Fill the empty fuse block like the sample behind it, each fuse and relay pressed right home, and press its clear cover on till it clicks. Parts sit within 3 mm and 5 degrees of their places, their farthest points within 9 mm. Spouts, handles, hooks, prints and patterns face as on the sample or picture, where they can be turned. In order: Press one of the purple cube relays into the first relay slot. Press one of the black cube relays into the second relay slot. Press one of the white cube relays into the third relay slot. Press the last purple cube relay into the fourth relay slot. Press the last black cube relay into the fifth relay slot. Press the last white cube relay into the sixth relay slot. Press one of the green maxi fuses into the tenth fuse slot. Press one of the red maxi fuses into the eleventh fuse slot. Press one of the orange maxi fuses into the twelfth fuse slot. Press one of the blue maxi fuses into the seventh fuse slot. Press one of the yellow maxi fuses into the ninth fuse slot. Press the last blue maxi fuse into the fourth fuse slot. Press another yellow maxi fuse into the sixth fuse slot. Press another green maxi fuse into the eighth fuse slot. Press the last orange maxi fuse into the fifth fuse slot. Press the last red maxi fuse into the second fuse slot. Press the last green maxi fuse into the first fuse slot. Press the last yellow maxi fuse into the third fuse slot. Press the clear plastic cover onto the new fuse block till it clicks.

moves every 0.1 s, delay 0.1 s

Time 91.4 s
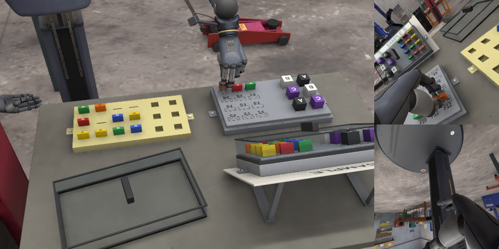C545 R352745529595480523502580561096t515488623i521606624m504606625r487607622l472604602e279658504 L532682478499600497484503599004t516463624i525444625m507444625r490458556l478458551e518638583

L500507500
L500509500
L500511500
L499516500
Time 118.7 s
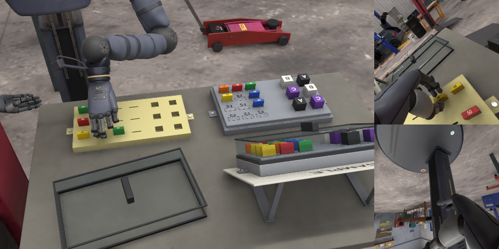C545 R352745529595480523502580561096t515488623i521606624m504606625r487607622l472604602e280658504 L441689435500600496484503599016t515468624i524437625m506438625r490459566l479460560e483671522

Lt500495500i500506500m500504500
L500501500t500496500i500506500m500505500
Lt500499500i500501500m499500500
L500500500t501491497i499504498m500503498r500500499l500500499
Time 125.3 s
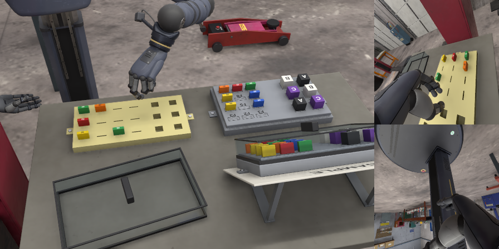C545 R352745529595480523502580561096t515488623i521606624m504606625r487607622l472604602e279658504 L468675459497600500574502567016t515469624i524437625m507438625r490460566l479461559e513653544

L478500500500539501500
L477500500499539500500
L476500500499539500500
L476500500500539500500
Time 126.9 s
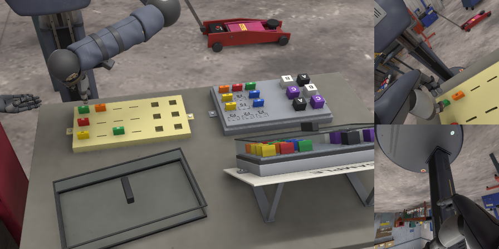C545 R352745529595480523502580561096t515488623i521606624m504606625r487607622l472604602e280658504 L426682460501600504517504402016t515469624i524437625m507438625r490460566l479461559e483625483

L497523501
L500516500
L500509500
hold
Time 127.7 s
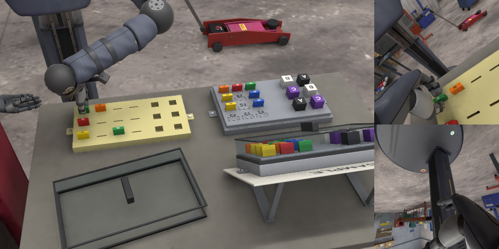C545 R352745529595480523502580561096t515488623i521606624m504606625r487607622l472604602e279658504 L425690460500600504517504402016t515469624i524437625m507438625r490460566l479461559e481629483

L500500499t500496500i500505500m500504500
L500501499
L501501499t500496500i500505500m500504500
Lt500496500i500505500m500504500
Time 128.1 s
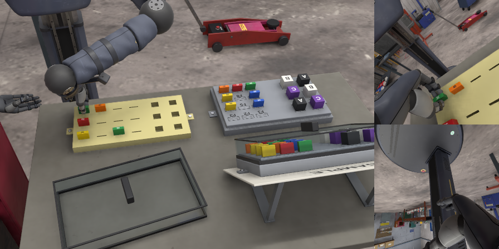C545 R352745529595480523502580561096t515488623i521606624m504606625r487607622l472604602e280658504 L425690459500600504517504402009t515466624i524442625m507442625r490460566l479461559e481629483

Lt500501500i500505500m500504500
L500499500t500497499i499502499m499501499
L500493500t501487495i498505497m499504497r500500497l500500498
L500485500t502477491i498508496m499507496
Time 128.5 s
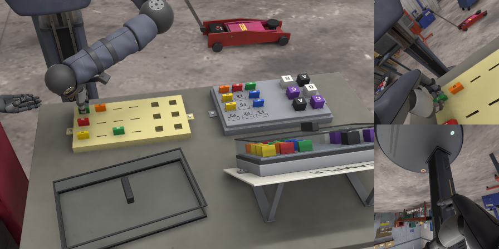C545 R352745529595480523502580561096t515488623i521606624m504606625r487607622l472604602e280658504 L425689459500600504517504402006t515465624i523444625m506444624r490460566l479460559e481628483

L502474500t503476491i498510496m499509496r500500497l500500497e505486498
L506466500500498500500t503478492i498511496r500500497e511481500
L521465502500487500500t503479492l501499498e529483511
L539470504500475500500i498512495m500510495r500500497l501499498e547486525
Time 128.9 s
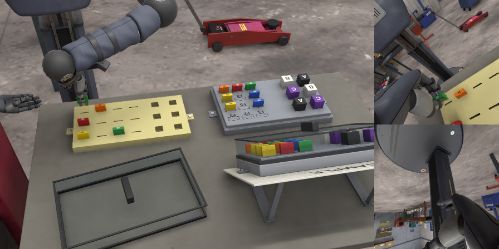C545 R352745529595480523502580561096t515488623i521606624m504606625r487607622l472604602e279658504 L428676460500600504525503403004t515463624i524444625m506443625r491460562l479460556e488622485

L548481504500467501500l500499498
L548492504501463501500r499500497l500500498
L546498504501461500500
L544499504500461500500r500499497l500500498e542496549
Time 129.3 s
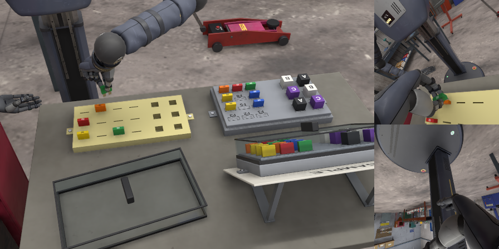C545 R352745529595480523502580561096t515488623i521606624m504606625r487607622l472604602e280658504 L449671461498600503571504429004t515463624i524444625m507443625r490460559l479460553e509620502

L544500504500461500500e538495553
L545500504500461500500e532494553
L546501504500461500500r499499499l500499499e527493554
L546500504500461500500
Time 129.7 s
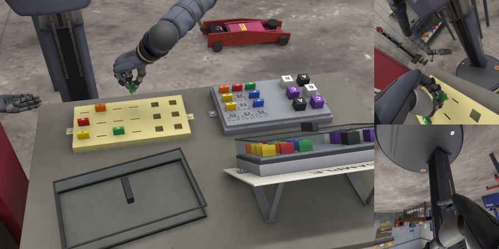C545 R352745529595480523502580561096t515488623i521606624m504606625r487607622l472604602e280658505 L468671463496600502598504480004t515463624i524444625m507443625r490459557l478459552e524617525

L545500504500461500500
L544500504500461500500
L545500504500461500500
L545500504500461500500
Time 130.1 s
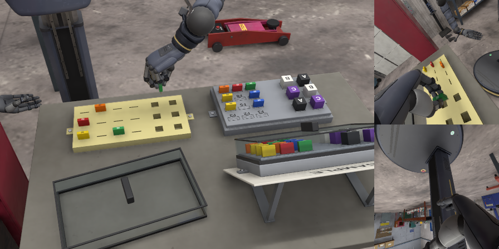C545 R352745529595480523502580561096t515488623i521606624m504606625r487607622l472604602e280658505 L488671465496600500592504538004t515463624i524444625m507443625r490458556l478458551e529614547

L545500504500461500500
L545500504500461499500
L545499503500461499500
L544500504500461500500
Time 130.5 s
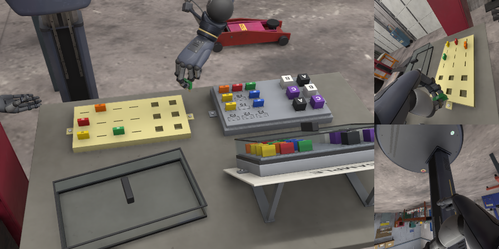C545 R352745529595480523502580561096t515488623i521606624m504606625r487607622l472604602e280658504 L507671466497600498556503583004t515463624i524444625m507443625r490458556l478458551e530609563

L544500504500461500500
L545500504500461500500
L549502504499463500500
L552506504500467499500
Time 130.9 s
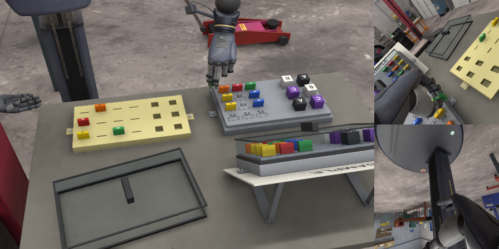C545 R352745529595480523502580561096t515488623i521606624m504606625r487607622l472604602e280658504 L527671468498600496502504600004t515463624i524444625m507443625r490458556l478458551e528606572

L548514503500479499500
L538521502500492500500
L522523501500498500500
L508518500
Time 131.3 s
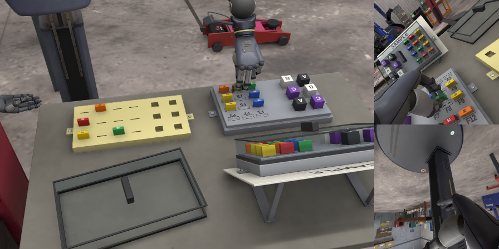C545 R352745529595480523502580561096t515488623i521606624m504606625r487607622l472604602e280658504 L543678470499600496483504598004t515463624i524444625m507443625r490458556l478458551e529607571

L501510501
L499503501
L499500500
hold
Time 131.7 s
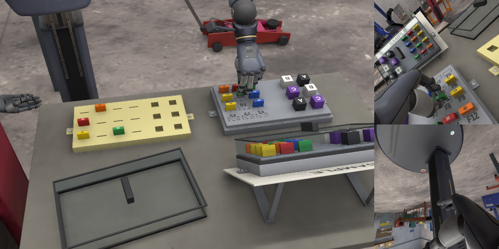C545 R352745529595480523502580561096t515488623i521606624m504606625r487607622l472604602e280658504 L544681470500600496483504598004t515463624i524444625m507443625r490458556l478458551e529608570

hold
L500502500500499500500
L500504500500498501500
L500506500
L500507500
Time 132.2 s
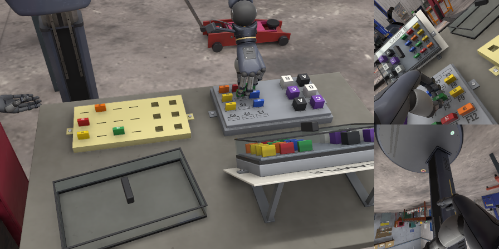C545 R352745529595480523502580561096t515488623i521606624m504606625r487607622l472604602e280658504 L544683470499600496481504598004t515463624i524444625m507443625r490458556l478458551e529608570

L500509500
L500512501
L500516501500500500500
L500517500
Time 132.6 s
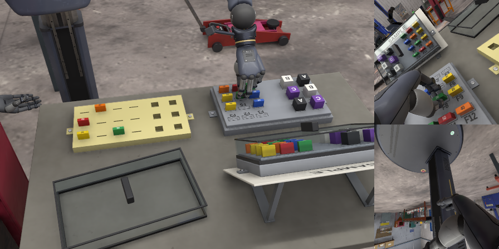C545 R351745529595480523502580560096t515488623i521606624m504606625r487607622l472604602e280658504 L544685470499600494481505598004t515463624i524444625m506444624r490458556l478458551e529609569

L500517501
L501515501
L501505500
L501499500
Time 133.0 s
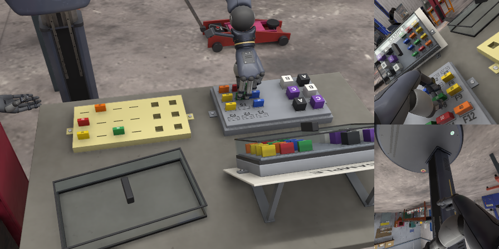C545 R352745530595480523502580560096t515488623i521606624m504606625r487607622l472604602e280658504 L544686470499600495481505598004t515463624i524445625m506444624r490458556l478458551e529609569

L501498500
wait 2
Lt501489496i499505498m499505498r500499500
Lt500501500i500501500m500501500r500500499
L500492500t500501500i500499500m500499500r500501500
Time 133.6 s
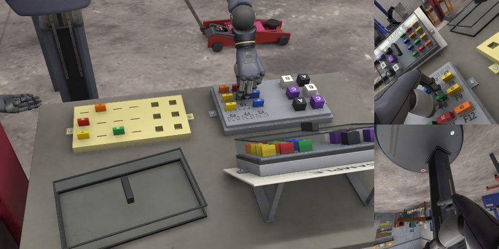C545 R352745529595480523502580561096t515488623i521606624m504606625r487607622l472604602e279658504 L544686470499600495481504598005t515464624i524444625m506443625r490458556l478458551e529609569

L497483500t500502500i500497500m500497500r500501500
L484476499500504500500t500502500i500496500m500496500
L469475498500510500500i500496500m500497500r500500501l500501501
L460482497500522500500t500502500i500497500m500498500r500500504
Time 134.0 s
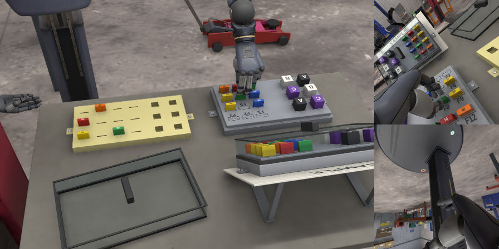C545 R352745529595480523502580561096t515488623i521606624m504606625r487607622l472604602e280658504 L539678469499600495485505599012t515467624i524440625m506440625r490459556l478458551e528607572

L458492497501534500500m500498500r500499505l501502505
L459498497501539500500t500501500r500501506l501501504
L460500496500540500500i499499500r500500504
L461500497500540501500l500500502
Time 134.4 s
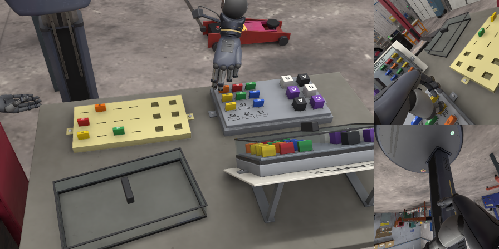C545 R352745529595480523502580561096t515488623i521606624m504606625r487607622l472604602e280658504 L522675468498600497533504594015t515468624i524438625m506438625r490459562l479460556e529609567

L461500497500540501500r500500502
L461501497500540500500r500500502l500500502
L461501497500539500500e500510465
L461500497500539500500r500501501l500500502e498510462
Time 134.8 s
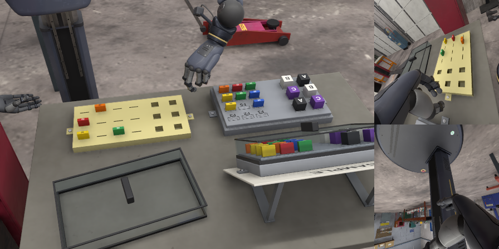C545 R352745529595480523502580561096t515488623i521606624m504606625r487607622l472604602e280658504 L505675467496600499580504560016t515468624i523438625m506438625r490459565l478460558e530614555

L461499496500539500500r500501501
L460500497500539500500l501500501
L461500497500539500500
L461500497501539500500
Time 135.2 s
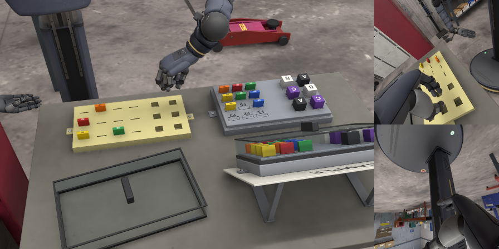C545 R352745529595480523502580561096t515488623i521606624m504606625r487607622l472604602e280658504 L488674466496600501600504505016t515468624i523438625m506438625r490460566l479460559e527619537

L461500497500539500500e483508452
L461500497500539500500e480505452
L461500498500539500500e476505452
L461500497500539500500e472504453
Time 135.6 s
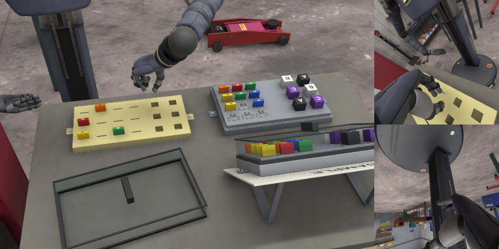C545 R352745529595480523502580561096t515488623i521606624m504606625r487607622l472604602e280658504 L471675464497600503586504449016t515468624i523438625m506438625r490460566l479460559e518622516

L460500497500539500500e469503455
L460501497500539500500e466499456
L459503497500538500500e464486456
L454509497500530500500e461485459
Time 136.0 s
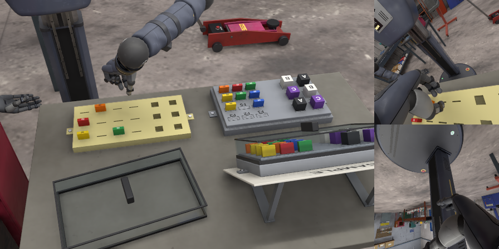C545 R352745529595480523502580561096t515488623i521606624m504606625r487607622l472604602e280658504 L454675463499600504543504410016t515468624i523438625m506438625r490460566l479460559e504621497

L453518498500521499500e460499467
L467526499500512500500e471510481
L484528499e484515493
L496524500
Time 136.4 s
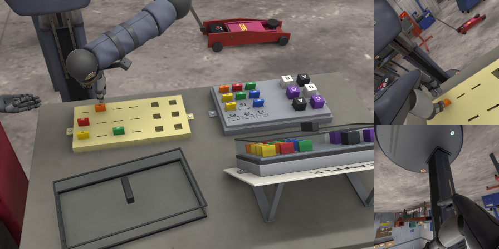C545 R351745529595480523502580561096t515488623i521606624m504606625r487607622l472604602e280658505 L437683462501600505516504401016t515468624i523438625m506438625r490460566l479460559e491623487

L500517501
L500508500
L499502500
hold
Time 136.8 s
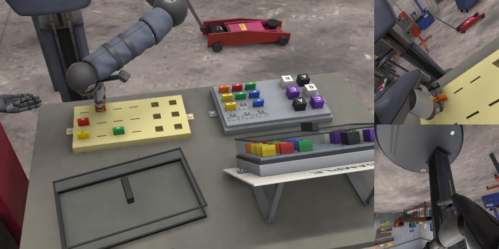C545 R352745529595480523502580561096t515488623i521606624m504606625r487607622l472604602e280658504 L437689462500600504517504401016t515468624i523438625m506438625r490460566l479460559e490626488

L501500500
Lt500497500i500503500m500503500
L501500499t500496500i500504500m500504500
Li500504500
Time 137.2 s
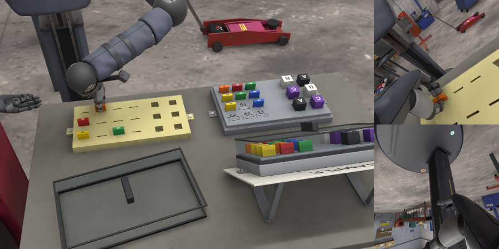C545 R352745529595480523502580561096t515488623i521606624m504606625r487607622l472604602e280658504 L437690462500600504517504401013t515467624i523439625m506439625r490460566l479460559e491626488

Lt500497500i500504500m500504500
Lt500497500i500504500m500504500
L500501500t500501500i500505500m500504500
L500500500t501492498i499503499m500502499r500500499
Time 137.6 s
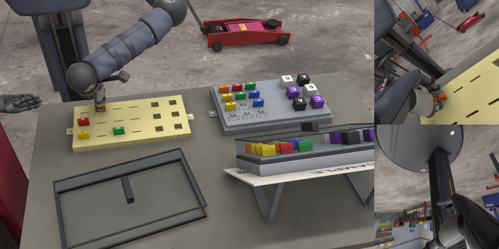C545 R352745529595480523502580561096t515488623i521606624m504606625r487607622l472604602e280658505 L437689462500600504517504401007t515465625i524443626m506443625r490460566l479460559e490626488

L500494500t502483494i499506497m499506497r500500497l500500497
L500486499t503475490i498509496m499509495
L501475500i498510496r500500497
L506467500500497500500i498512496m499511495r500500497l501499498e510483502
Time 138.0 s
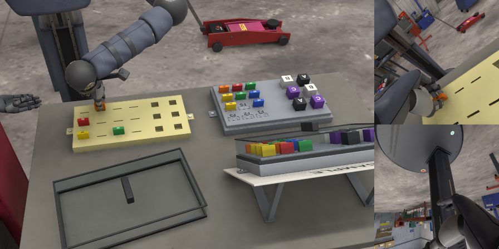C545 R352745529595480523502580561096t515488623i521606624m504606625r487607622l472604602e280658505 L437685461500600504517504402004t516463624i524443625m506443625r490460563l479460557e492623487

L520465500500487500500t502478491i498512495l501499498e524481512
L535470499500475500500r500500497l500499498e537484525
L543481499500466500500e542489534
L543491500500463500500r500499497l500500498
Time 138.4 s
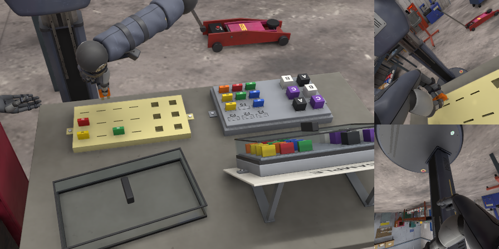C545 R352745529595480523502580561096t515488623i521606624m504606625r487607622l472604602e280658504 L447672461499600504541504409004t515463624i524444625m505444625r490460560l479459554e505616497

L542497500500461500500
L540499499500461500500r500499498l500499498
L541500499500461500500
L541500499500461500500e525494544
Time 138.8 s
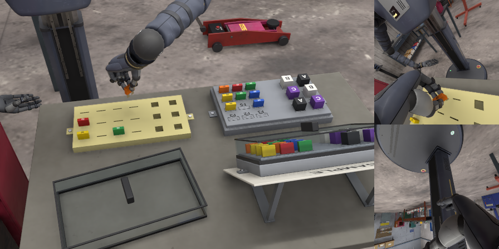C545 R352745529595480523502580561096t515488623i521606624m504606625r487607622l472604602e280658504 L465671461497600503584504446004t515463624i524444625m505444625r490459557l478459552e519616516

L541500500500462500500r500499499l500500499
L541500500500462500500
L541500500500461500500
L541500499500461500500m500511494r499498499
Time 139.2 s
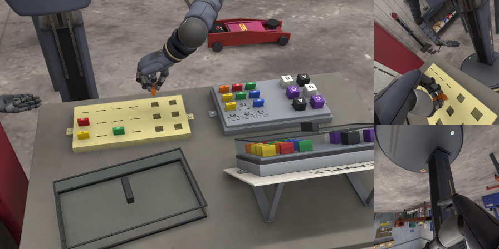C545 R352745529595480523502580561096t515488623i521606624m504606625r487607622l472604602e280658504 L483671461496600501600504502004t515463624i524444625m505444625r490458556l478458551e527614535

L541500499499461500500
L541500499499461500500e506491537
L540499500500462500500e504490534
L540500500500462499500e502492531
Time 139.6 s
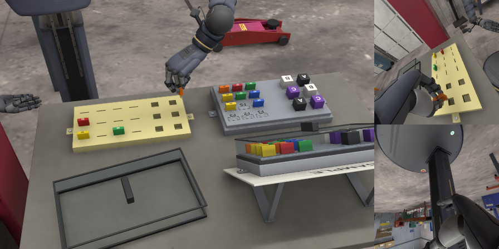C545 R352745529595480523502580561096t515488623i521606624m504606625r487607622l472604602e280658505 L501670460496600499582504557004t515463624i524444625m505444625r490457556l478458551e530611551

L540500499500461499500e501493528
L541499499500461500500
L540500499500461500500
L541501499500461500500
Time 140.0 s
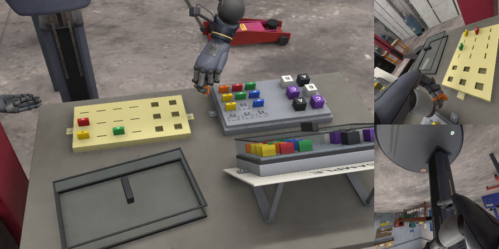C545 R352745529595480523502580561096t515488623i521606624m504606625r487607622l472604602e280658505 L518670460498600497538503593004t515463624i524444625m505444625r490457556l478458551e530608561

L545502499499463500500
L548505499500466500500
L545514499500478499500
L537522498500491499500
